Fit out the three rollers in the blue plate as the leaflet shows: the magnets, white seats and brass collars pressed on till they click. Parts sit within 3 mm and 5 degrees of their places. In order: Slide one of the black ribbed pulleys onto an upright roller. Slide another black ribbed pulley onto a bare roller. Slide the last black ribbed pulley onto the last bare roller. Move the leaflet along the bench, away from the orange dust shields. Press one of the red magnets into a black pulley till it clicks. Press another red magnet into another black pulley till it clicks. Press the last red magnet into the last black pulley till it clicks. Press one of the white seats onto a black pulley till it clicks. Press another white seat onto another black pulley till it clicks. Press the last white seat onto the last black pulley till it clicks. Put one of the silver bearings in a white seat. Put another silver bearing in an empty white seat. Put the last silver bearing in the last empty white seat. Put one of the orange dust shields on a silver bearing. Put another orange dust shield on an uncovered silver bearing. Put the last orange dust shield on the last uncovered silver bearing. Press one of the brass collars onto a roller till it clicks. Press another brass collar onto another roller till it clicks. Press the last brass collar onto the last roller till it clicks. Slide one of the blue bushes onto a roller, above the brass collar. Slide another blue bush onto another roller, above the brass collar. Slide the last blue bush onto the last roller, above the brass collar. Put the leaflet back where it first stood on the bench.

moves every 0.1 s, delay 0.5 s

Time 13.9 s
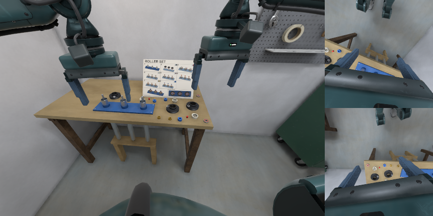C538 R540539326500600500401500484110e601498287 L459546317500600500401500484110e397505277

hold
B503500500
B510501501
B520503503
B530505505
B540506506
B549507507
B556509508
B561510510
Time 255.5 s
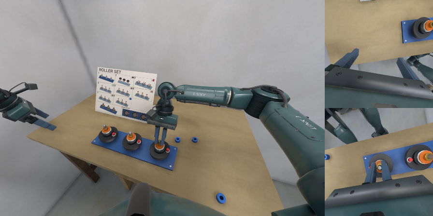C538 R498599316486591460405499531015e577548317 L372589338521594527578500438110e369532249

R500505499
R499507499
R499509498
R499511498
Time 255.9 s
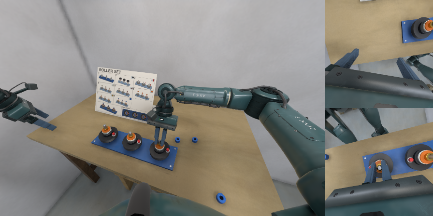C538 R498600316486591460405499531015e577549317 L372589338521594527578500438110e369532249

R499512498
R499513498
R499513497
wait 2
R499507497
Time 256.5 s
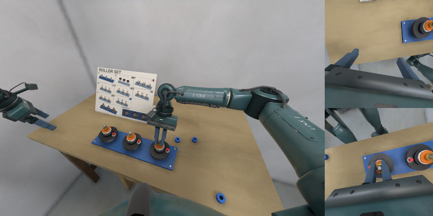C538 R497600317486591461405499531015e576549317 L372589338521594527578500438110e369532249

R499500497
R500488497
R502477495499500500529
R512479491499499500500
R522490484499498500500
R533498476499497501500e535497487
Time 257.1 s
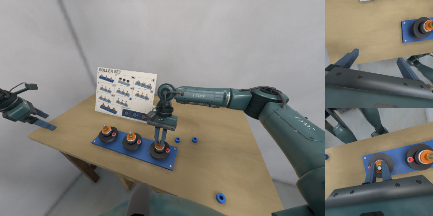C538 R498600316487591461405500531015e576549317 L372589338521594527578500438110e369532249

R540500470498496501500 Le500501500
R543501468498496500500
R543502467497496500500
R544503467497496500500
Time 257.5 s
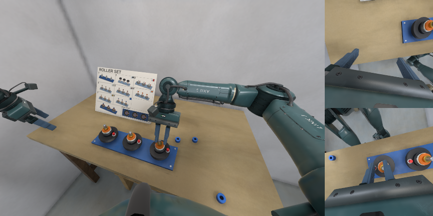C538 R502593312487590459405500530033e581546316 L372589338521594527578500438110e369532249

R544506467498496500500e540498469
R543509468498496500500
R542513469498496500500
R540519471498496500500
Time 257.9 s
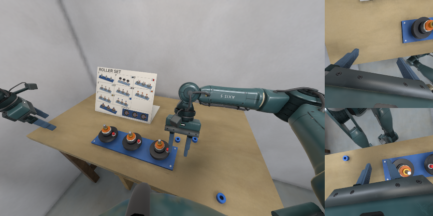C538 R519593299488589457403499525044e598546307 L372589338521594527578500438110e369532249

R537523473498496500500
R530527478498497499500
R521529484499498499500
R513528490499498500500
